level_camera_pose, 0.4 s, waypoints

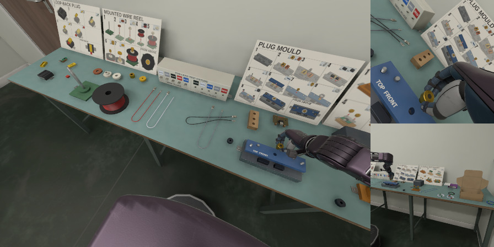R 360 491 224, 0 100 1, 13 -1 99, 15, tips 12 25 104, 21 53 105, 5 52 105, -8 35 47, -18 35 43. Base. Camera 601, 0 83 55, 100 0 0
R590623306500600501513499599015t500500500i500500500m500500500r500500500l500500500 B500500500

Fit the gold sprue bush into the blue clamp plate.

R590627302500600500513500599000t502514496i498491497m500493497r500499500l501499501
